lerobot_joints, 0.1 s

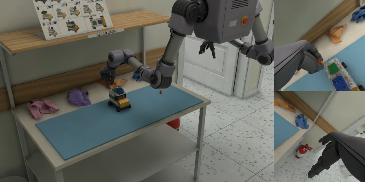R joints -26 19 140 9 -76 15, 330 -310 238, 0 0 -100, 100 0 0, 96, tips 15 -12 123, 26 105 124, 5 106 125, -16 106 122, -40 102 103. L joints 3 17 100 17 -66 2, 502 361 162, -1 0 -100, -100 3 1, 9, tips 15 -35 124, 21 -58 125, 5 -59 125, -12 -43 56, -27 -38 53. Torso joints 603. Base. Camera -940 1237 935, 72 -54 -44, -60 -80 -1
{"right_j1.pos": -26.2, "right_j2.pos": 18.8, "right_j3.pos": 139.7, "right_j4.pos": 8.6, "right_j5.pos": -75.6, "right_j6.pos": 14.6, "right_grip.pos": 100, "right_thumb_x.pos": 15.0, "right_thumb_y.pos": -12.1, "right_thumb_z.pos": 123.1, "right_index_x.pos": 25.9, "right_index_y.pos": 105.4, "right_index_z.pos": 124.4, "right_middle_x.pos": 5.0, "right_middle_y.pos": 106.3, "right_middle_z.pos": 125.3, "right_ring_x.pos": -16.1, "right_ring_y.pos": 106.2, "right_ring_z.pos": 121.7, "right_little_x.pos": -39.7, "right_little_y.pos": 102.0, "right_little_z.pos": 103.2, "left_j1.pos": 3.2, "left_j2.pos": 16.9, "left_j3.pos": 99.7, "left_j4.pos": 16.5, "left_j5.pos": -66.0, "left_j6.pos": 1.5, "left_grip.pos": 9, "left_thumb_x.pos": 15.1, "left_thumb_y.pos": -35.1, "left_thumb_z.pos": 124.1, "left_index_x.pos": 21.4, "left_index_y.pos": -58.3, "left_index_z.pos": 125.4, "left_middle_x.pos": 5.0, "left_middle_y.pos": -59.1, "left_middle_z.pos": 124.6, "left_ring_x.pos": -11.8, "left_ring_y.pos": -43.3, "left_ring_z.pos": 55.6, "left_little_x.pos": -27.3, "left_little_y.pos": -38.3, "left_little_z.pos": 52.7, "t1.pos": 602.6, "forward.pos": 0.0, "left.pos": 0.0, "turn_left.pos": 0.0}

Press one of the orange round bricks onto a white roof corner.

{"right_j1.pos": -26.2, "right_j2.pos": 18.8, "right_j3.pos": 139.6, "right_j4.pos": 8.6, "right_j5.pos": -75.6, "right_j6.pos": 14.5, "right_grip.pos": 100, "right_thumb_x.pos": 15.0, "right_thumb_y.pos": -12.0, "right_thumb_z.pos": 123.1, "right_index_x.pos": 25.9, "right_index_y.pos": 105.4, "right_index_z.pos": 124.4, "right_middle_x.pos": 5.0, "right_middle_y.pos": 106.3, "right_middle_z.pos": 125.3, "right_ring_x.pos": -16.1, "right_ring_y.pos": 106.2, "right_ring_z.pos": 121.8, "right_little_x.pos": -39.7, "right_little_y.pos": 102.0, "right_little_z.pos": 103.2, "left_j1.pos": 3.0, "left_j2.pos": 15.9, "left_j3.pos": 96.6, "left_j4.pos": 16.0, "left_j5.pos": -62.8, "left_j6.pos": 0.4, "left_grip.pos": 0, "left_thumb_x.pos": 16.2, "left_thumb_y.pos": -42.7, "left_thumb_z.pos": 121.9, "left_index_x.pos": 21.4, "left_index_y.pos": -52.4, "left_index_z.pos": 123.5, "left_middle_x.pos": 5.0, "left_middle_y.pos": -55.9, "left_middle_z.pos": 122.9, "left_ring_x.pos": -11.6, "left_ring_y.pos": -43.3, "left_ring_z.pos": 55.6, "left_little_x.pos": -27.5, "left_little_y.pos": -38.2, "left_little_z.pos": 52.8, "t1.pos": 602.6, "forward.pos": 0.1, "left.pos": 0.2, "turn_left.pos": 0.0}
